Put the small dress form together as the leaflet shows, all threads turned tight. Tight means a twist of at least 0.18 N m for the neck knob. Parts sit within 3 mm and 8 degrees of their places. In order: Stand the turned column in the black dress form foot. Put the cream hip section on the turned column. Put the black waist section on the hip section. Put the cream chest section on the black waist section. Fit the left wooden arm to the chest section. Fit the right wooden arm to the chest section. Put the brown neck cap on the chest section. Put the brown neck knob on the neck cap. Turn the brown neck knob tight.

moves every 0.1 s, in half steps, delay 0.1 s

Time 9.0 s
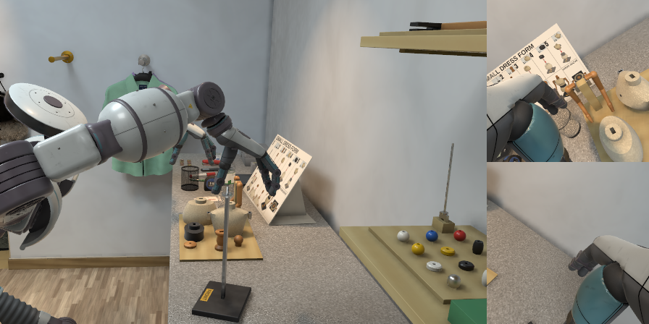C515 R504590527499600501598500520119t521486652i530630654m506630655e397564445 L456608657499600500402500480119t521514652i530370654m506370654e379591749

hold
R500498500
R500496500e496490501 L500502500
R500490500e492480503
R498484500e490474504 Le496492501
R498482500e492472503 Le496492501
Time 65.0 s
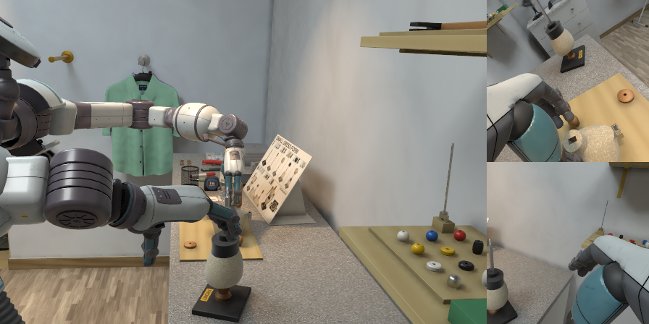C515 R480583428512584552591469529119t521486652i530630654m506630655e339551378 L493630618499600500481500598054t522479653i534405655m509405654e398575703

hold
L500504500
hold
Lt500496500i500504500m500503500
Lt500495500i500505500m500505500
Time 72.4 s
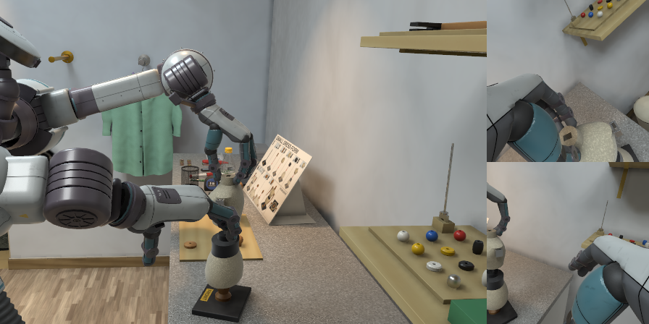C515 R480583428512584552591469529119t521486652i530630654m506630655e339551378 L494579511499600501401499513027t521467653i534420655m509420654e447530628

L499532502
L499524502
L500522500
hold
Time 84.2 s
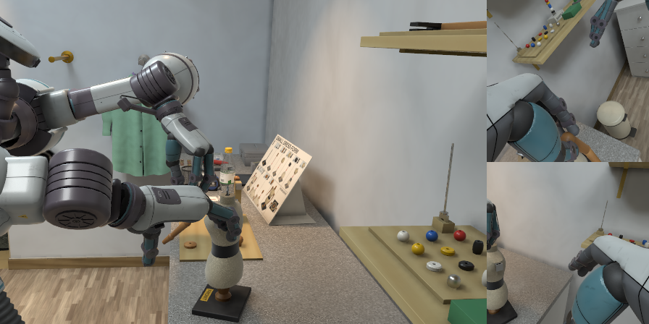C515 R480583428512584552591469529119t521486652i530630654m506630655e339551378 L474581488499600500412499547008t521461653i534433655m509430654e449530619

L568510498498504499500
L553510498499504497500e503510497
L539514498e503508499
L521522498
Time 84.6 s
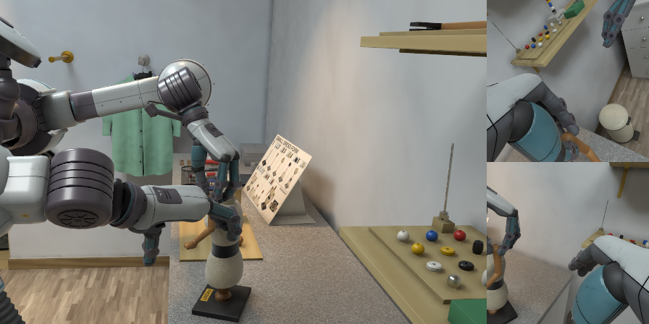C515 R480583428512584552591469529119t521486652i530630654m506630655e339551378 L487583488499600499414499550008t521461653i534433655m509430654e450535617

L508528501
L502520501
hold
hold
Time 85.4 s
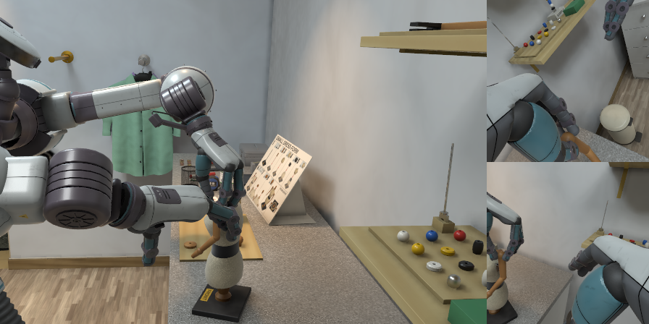C515 R480583428512584552591469529119t521486652i530630654m506630655e339551378 L489588487500600499413500550008t521461653i534433655m509430654e451538617

L499512502497498501500
hold
L500502500
hold
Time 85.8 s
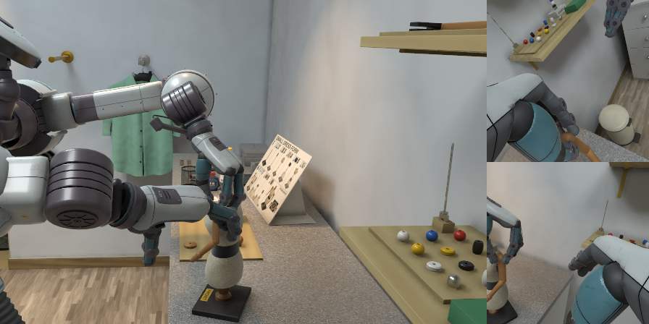C515 R480583428512584552591469529119t521486652i530630654m506630655e339551378 L489590488499600497413500549008t521461653i534433655m509430654e451540618

hold
L500506500
L500512500
L500516500
L501514498
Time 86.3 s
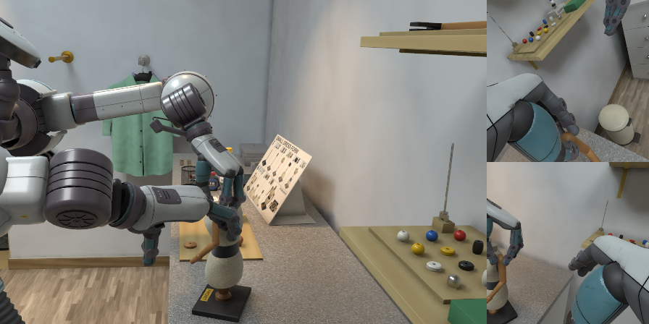C515 R480583428512584552591469529119t521486652i530630654m506630655e339551378 L489592488499600497413500549008t521461653i534433655m509430654e451541618

hold
L500502500
hold
hold
L500506500
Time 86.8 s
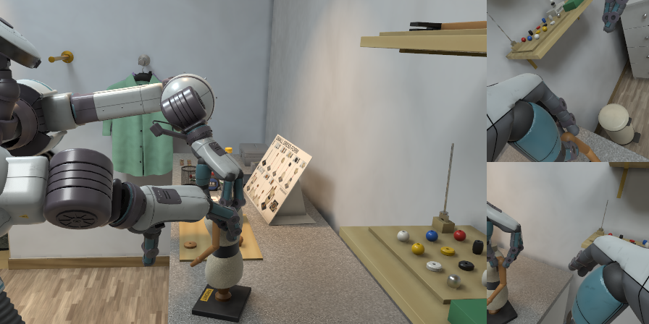C515 R480583428512584552591469529119t521486652i530630654m506630655e339551378 L489593487499600497413500549008t521461653i534433655m509430654e452542618

L500514500
L500520500
L500516500e500502500
L500510500
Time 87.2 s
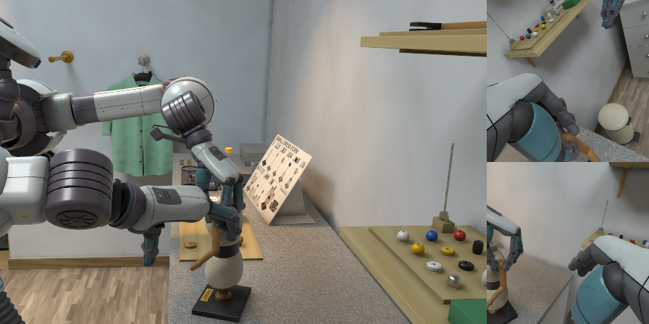C515 R480583428512584552591469529119t521486652i530630654m506630655e339551378 L489596487499600497413500549008t521461653i534433655m509430654e452543618

hold
hold
hold
Lt500492498i499505498m500504499
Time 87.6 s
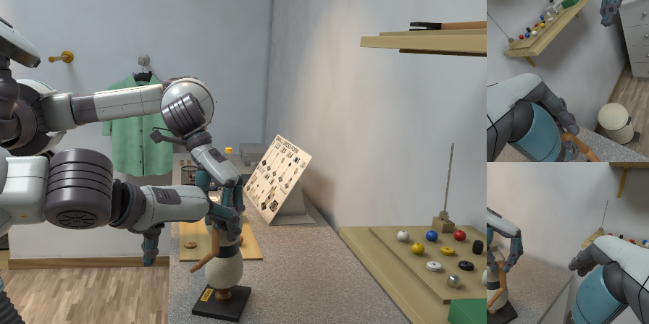C515 R480583428512584552591469529119t521486652i530630654m506630655e339551378 L488597487499600497413500549008t521461653i534433655m509430654e452543618

Lt500497499i500502499m500501499
Lt500501500i500499500m500499500
hold
Lt500501500i500499500m500499500
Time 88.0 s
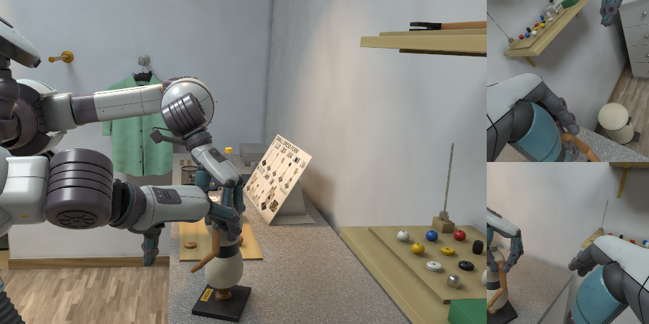C515 R480583428512584552591469529119t521486652i530630654m506630655e339551378 L489597487499600497413500549011t521462653i534432655m509429654e452543618

Li500499500m500499500
Lt500503500i500497500m500497500
Lt500507500i500490500m500491500
Lt501506500i500488500
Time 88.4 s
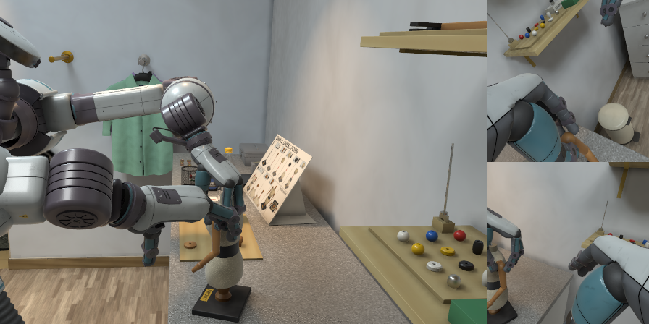C515 R480583428512584552591469529119t521486652i530630654m506630655e339551378 L489597487499600497413500549015t520464653i534430655m509427654e452543618

Lt501502500i500491500
Lt501498500m500498500
Lt500497500
Lt500497500
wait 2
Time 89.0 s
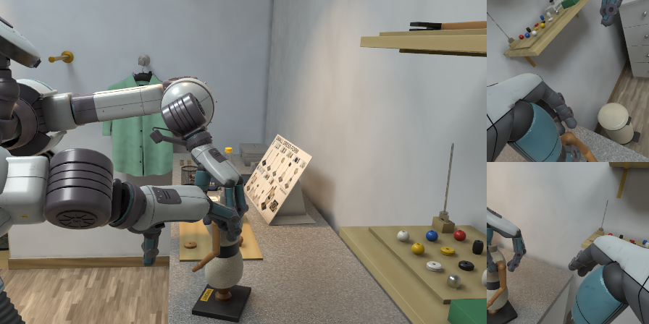C515 R480583428512584552591469529119t521486652i530630654m506630655e339551378 L489597487499600497413500549025t521465653i534420655m509419654e452543618

L500490500t500503500i500496500m500496500
L500478500t500502500i500498500m500498500
L501456503t500505500i500495500m500495500
L501438504500498500500t500504500i500496500m500496500
L501414503501494498500t500504500i500496500e489448494
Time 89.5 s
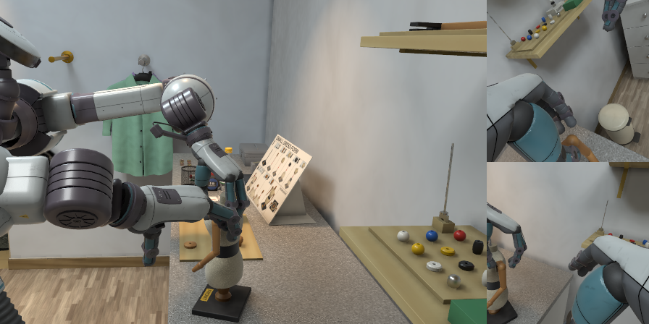C515 R480583428512584552591469529119t521486652i530630654m506630655e339551378 L489593488499600497413500549030t521468653i534417655m509417654e451541618

L499400504500488500500e486438491
L499394516500484500500e484438499
L500408540502482501500e482448517
L504448573502482501500e482468551
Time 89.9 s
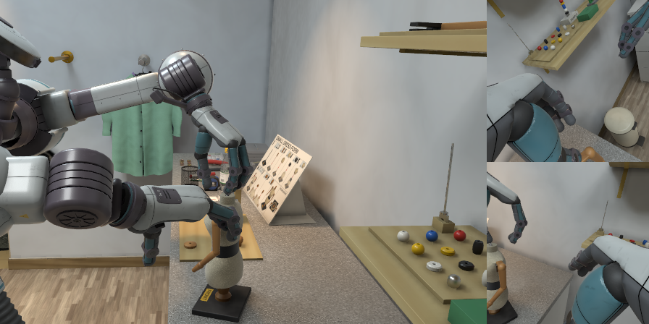C515 R480583428512584552591469529119t521486652i530630654m506630655e339551378 L489573489499600497409501542037t521471653i534413655m509413654e449530617

L508488599502482501500e483490574
L509520612502484501500e484512589
L509524612500486500500e479512594
L507528609502486501500e477518591
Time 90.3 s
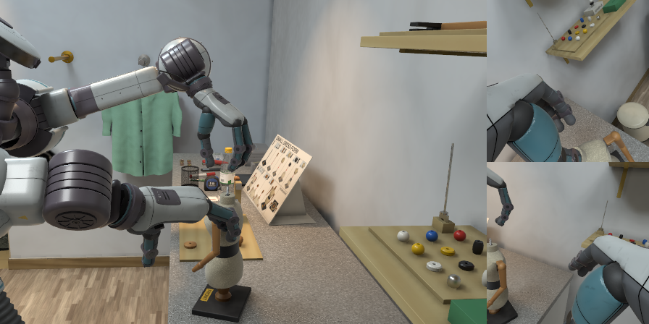C515 R480583428512584552591469529119t521486652i530630654m506630655e339551378 L490568507500600498405501531038t521471653i534413655m509413654e445527631

L506524607502486501500e472514588
L504530606502486501500e471520585
L505528609502486501500e466520586
L507530611501484503500e466524580
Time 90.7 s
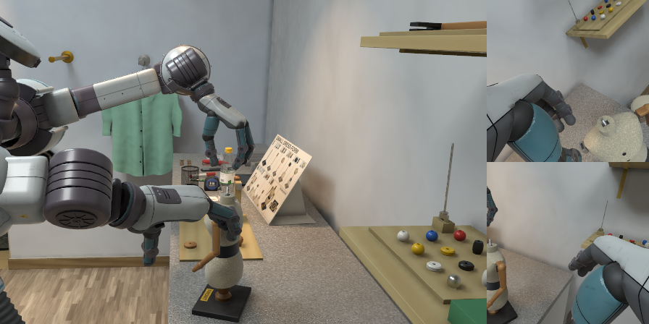C515 R480583428512584552591469529119t521486652i530630654m506630655e338551378 L491573530501600498402501521038t521471653i534413655m509413654e439530650

L509524610501484503500e459518582
L507528609502486501500e457518577
L506524607502486501500e453516575
L505532609502486501500
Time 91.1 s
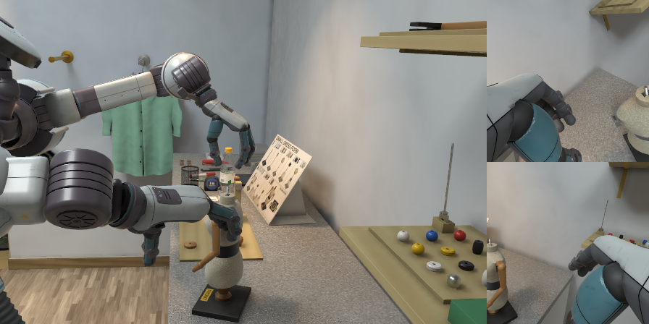C515 R480583428512584552591469529119t521486652i530630654m506630655e338551378 L493579553500600498401501510038t521471653i534413655m509413654e431535667

L508526607502486501500
L507528609502486501500e447524569
L507526609502486501500e443520566
L505526609502484501500e442522563
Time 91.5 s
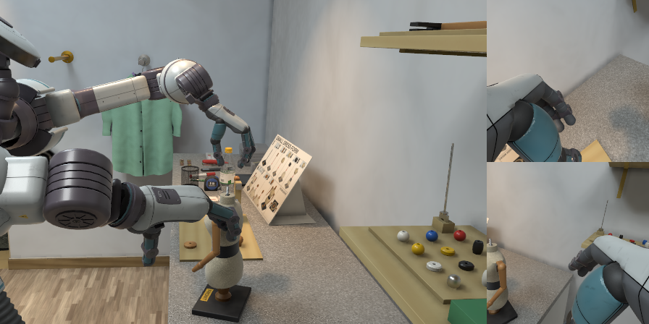C515 R480583428512584552591469529119t521486652i530630654m506630655e338551378 L494585575500600499400500500038t521471653i534413655m509413654e421541682

L506526607500484500500e441524559
L506528607502486501500e443526553
L508526607502486501500e441528553
L507528609502486501500e441526548
